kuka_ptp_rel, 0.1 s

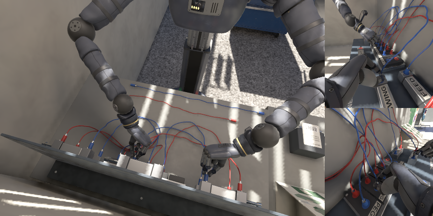R joints 64 40 -93 86 49 -25 -51, 629 -147 117, 76 -16 -64, -5 95 -30, 0, tips 18 38 124, 16 56 126, 7 44 64, -10 41 57, -21 41 52. L joints 56 42 -70 85 96 -29 -97, 642 124 195, 74 -14 -66, 19 98 0, 0, tips 20 -37 124, 16 -54 126, 7 -45 63, -10 -43 56, -22 -42 51. Torso joints 864. Base. Camera 780 11 848, -46 -13 -88, -24 97 -1

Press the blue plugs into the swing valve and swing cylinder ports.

R: PTP_REL {A1 0.24, A2 -0.49, A3 -0.52, A4 -1.16, A5 1.10, A6 0.67, A7 -0.89}
R: GRIP(0.3)
R: SET_middle({middle_x 0.0, middle_y 1.1, middle_z -1.4})
R: SET_little({little_x -0.5, little_y 1.3, little_z -1.2})
L: PTP_REL {A1 -0.01, A2 -0.03, A3 0.01, A4 -0.05, A5 0.03, A6 -0.01, A7 -0.05}
